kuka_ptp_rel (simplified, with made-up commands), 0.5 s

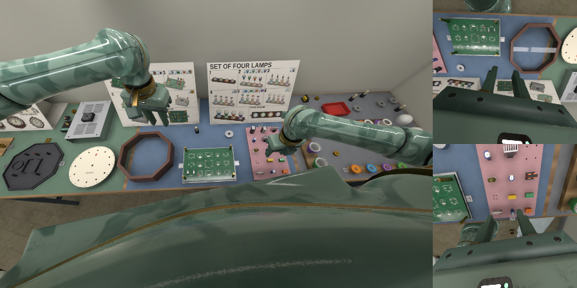R joints 18 65 -48 132 84 -102 90, 271 -287 133, 0 0 -100, -2 -100 0, 49. L joints 84 31 -87 107 123 -113 92, 404 110 276, -5 2 -100, 35 94 0, 32. Torso joints 455. Base. Camera 94 -13 660, 44 -9 -89, -21 -98 0

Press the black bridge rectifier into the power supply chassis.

R: PTP_REL {A1 -0.03, A2 -0.02, A3 -0.03, A4 0.02, A5 -0.05, A6 0.00, A7 0.03}
L: PTP_REL {A1 -11.79, A2 19.66, A3 1.79, A4 10.55, A5 -10.29, A6 2.13, A7 -26.65}
